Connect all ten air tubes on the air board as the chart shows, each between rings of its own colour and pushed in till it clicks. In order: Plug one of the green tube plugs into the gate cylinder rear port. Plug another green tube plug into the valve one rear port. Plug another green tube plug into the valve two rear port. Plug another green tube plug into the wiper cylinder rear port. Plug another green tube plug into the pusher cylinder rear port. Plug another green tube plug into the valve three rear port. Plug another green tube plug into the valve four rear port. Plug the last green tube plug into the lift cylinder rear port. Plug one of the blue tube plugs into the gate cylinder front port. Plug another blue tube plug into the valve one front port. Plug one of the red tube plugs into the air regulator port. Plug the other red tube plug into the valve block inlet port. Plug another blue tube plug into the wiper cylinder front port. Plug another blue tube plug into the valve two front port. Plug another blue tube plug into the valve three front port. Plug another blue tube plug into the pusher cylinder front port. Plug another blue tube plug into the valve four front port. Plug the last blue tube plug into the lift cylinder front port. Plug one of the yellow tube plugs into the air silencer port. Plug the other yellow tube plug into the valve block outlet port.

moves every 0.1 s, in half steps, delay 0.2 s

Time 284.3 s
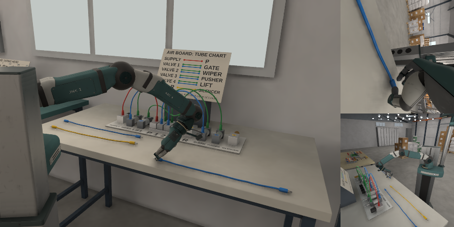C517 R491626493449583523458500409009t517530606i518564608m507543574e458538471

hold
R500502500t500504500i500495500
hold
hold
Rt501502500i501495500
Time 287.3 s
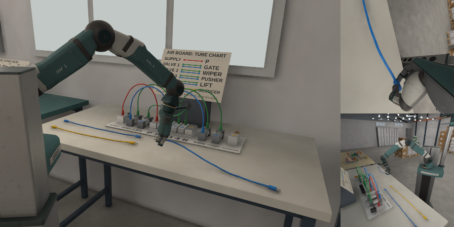C517 R491609506473584547497548412002t518535606i519558608m507545563e440502466

R497472536527472463500i501484489
R499472537529470459500
R501474540529468456500
R499476544527468455500
R499478548526468453500
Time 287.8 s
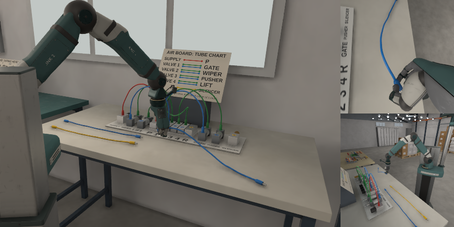C517 R491600518488575565544562435001t518535605i518558607m507545563e427489461

R500482551525468450500
R501486552525470450500
R500490554524472449500
R500496558522472448500
R501502564522474448500
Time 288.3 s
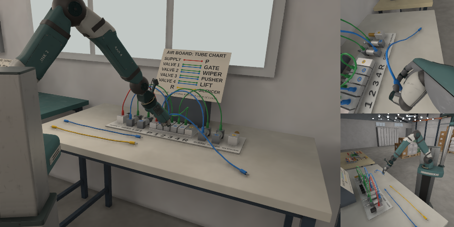C517 R492596531499563577581546464001t518535605i518558607m507545563e421486461

R508508572521476445500
R516512582522476443500
R526522588519482453500
R542532589513490471500
R554536581507494485500
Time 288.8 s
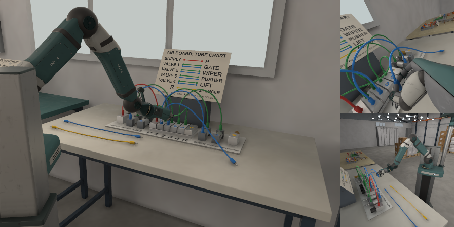C517 R496597552507547588599505490001t518535605i518558607m507545563e430499474

R557536569
R550530553
R538522537t502517491i504483490
R525514520
R512506507t501516492i503485491
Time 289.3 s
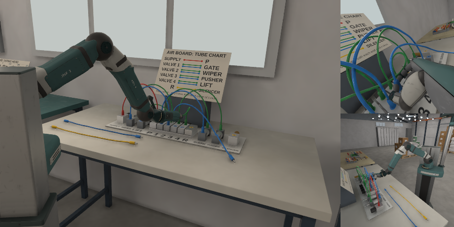C517 R508605569507544589600498493001t518535605i518558607m507545563e437516484

Rt501512494i503488493m500500499
Rt501508497i502492496
hold
hold
Rt500509496i501491495
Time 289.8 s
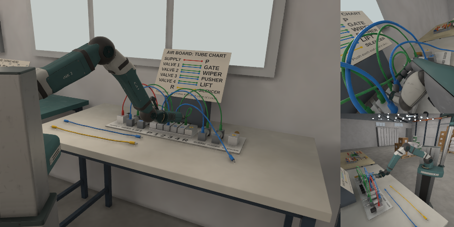C517 R510606570507544589600499492002t518534606i519558608m507545562e438517484

hold
hold
hold
hold
hold
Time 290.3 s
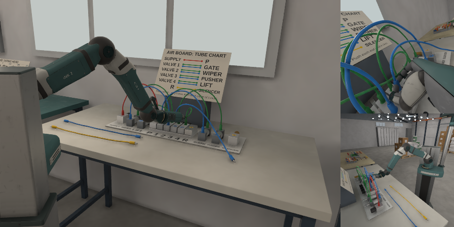C517 R510606570507544589600499492002t518534606i518558608m507545562e438517484

R504508500
R507518500
R504520500
R503518499
R499514497501498494500
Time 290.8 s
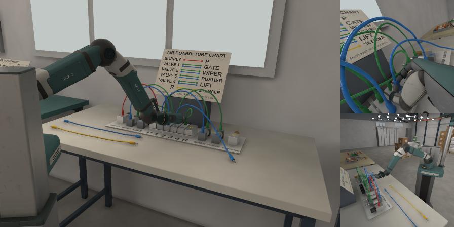C517 R511609570508544589600499492002t518534606i518558608m507545562e439520485

R498510496500498488500
R498508499t501510495i502490495m500500501
Rt501512494i503489494
Rt501514493i503487492
Rt501516492i502486491
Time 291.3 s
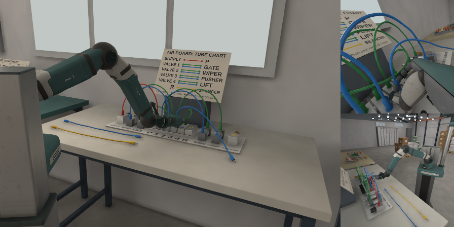C517 R510611570509544590600494493002t519534606i521557608m507545563e440522486

R500502500t501517491i501484490
Rt501519489i504483489
hold
hold
hold
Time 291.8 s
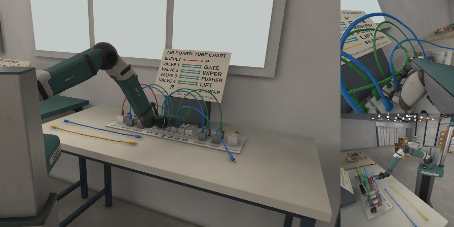C517 R510610570509543590600493493001t519535606i518557608m507545563e440522486

R498510499
R498518499
R500522500
R498524499
R498528499
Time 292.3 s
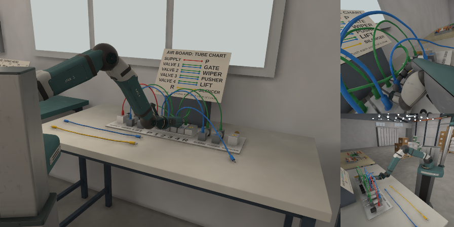C517 R510612570509543590600493493001t519535606i518557608m507545563e440523486

R498532499
hold
hold
R498514499
R498508499
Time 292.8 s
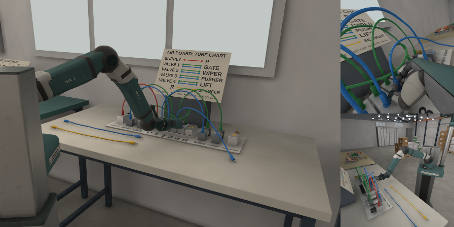C517 R510613570509543590599493493001t521535606i518557608m507545563e441525487

R498500499
R498494499
hold
R500496500
hold
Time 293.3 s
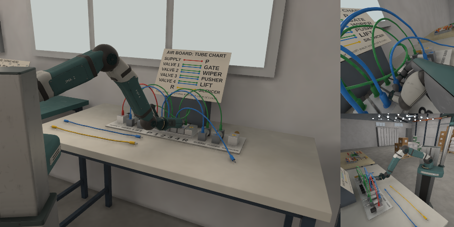C517 R510613570509544590600494493001t519535606i518558608m507545563e440524486

hold
hold
R500496500
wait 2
Rt501510495i502490495
R501500498t501500500i500499500
Rt500498500i500502500
R499500497t500496501i500504499
R498500487t499495501i499507499m500499503
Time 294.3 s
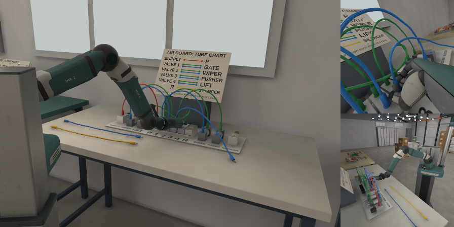C517 R510613569509543590600493493004t519533607i518559609m507545563e440524486

R497496475500502500500t498494501i499506499m500499506
R491488464500504500500t499499499i500503500
R486478457t499501499m500500506
R474474450500502500500i500499500m500500505
R466472444500502500500m500499505
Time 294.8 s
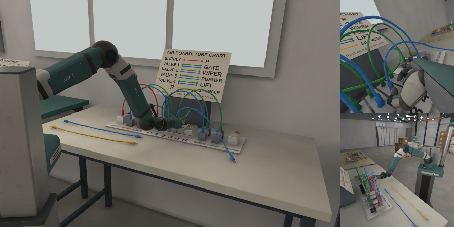C517 R509610562511544589599493491011t518529607i518565608m507544569e440518483

R466470433496504500500
R479468422488504497500
R522476417476506493500
R565486415467506489500
R583490412461506491500
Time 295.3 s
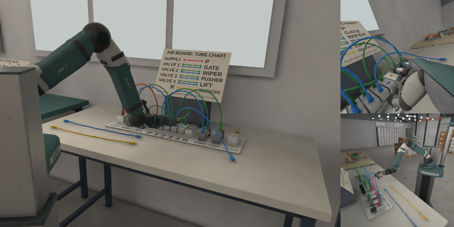C517 R505603542516551584599489488009t518529606i518564608m507543574e436504473

R583490405460506492500
R579490400461504495500
R580492399460504497500
R580494399462502498500
R579496396462500498500
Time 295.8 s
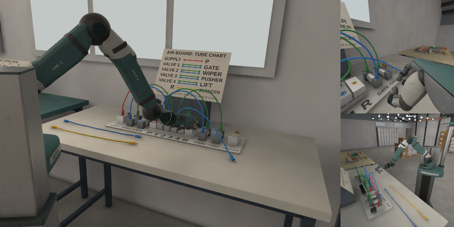C517 R529601514524579557597478490009t518529606i518564608m507543574e440499460

R578498398462498501500
R581502397463498503500
R582506398465496504500
R582508398465494504500
R578512398465492507500
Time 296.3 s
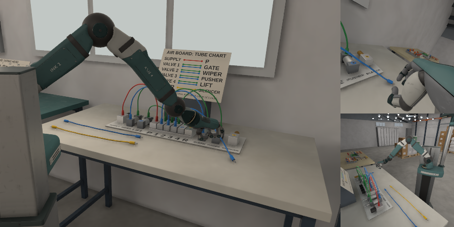C517 R548602489521593530598478499009t518529606i518564608m507543574e447502450

R576514396467492508500
R575516395469492509500
R569520392470490510500
R561520387470488510500
R552518387472488511500
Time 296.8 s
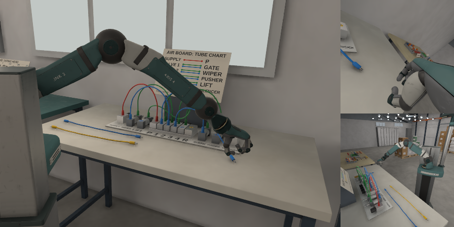C517 R568607460511599502599489513009t518529606i518564608m507543574e458515441

R536514401478488510500
R523510423484492507500
R512504456491496504500
R503500483
hold
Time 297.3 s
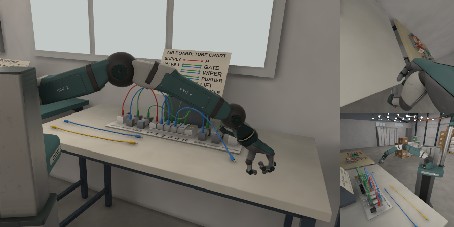C517 R577610437503599485597500523009t518529606i518564608m507543574e465527433

hold
R501500498
hold
B504500501
B514500504
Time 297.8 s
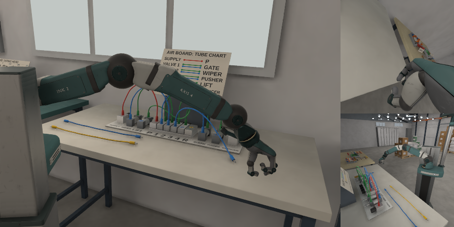C517 R577610436503599485597500523009t518529606i518564608m507543574e465527433

B528500509
B542500513
B552501516
B557501518
B557501517
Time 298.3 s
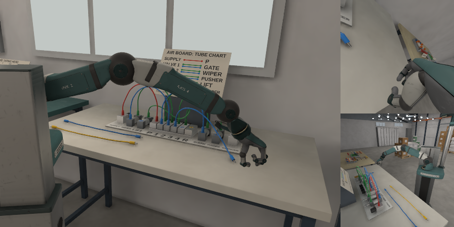C517 R573610466504599485596500527009t518529606i518564608m507543574e462527453

B553501515
B545500514
B534500510
B520500507
hold
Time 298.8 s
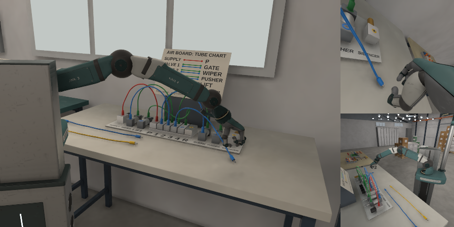C517 R567610497505599485595500532009t518529606i518564608m507543574e456527483

hold
hold
hold
hold
hold
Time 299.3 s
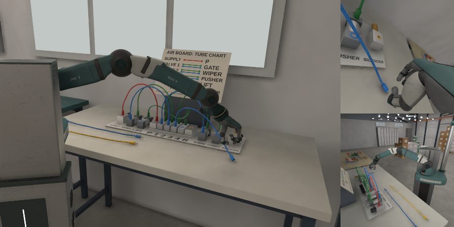C517 R567610500505599485595500532009t518529606i518564608m507543574e455527485

R500518500
R499538502498498499500
R499544502
R497538501
R497522501
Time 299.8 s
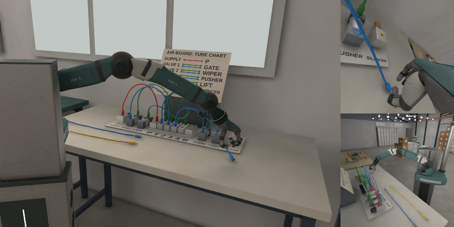C517 R567618500505599485594500533009t518529606i518564608m507543574e457531485

R500508500
hold
hold
R509514496
R517530494
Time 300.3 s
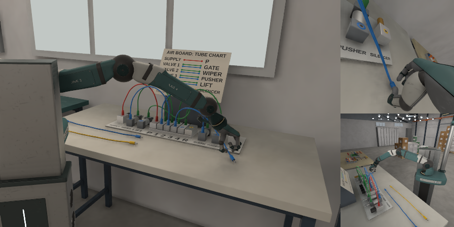C517 R566620500505599484594500533009t518529606i518564608m507543574e457532485

R514536497
R507532500
R503518499
hold
hold
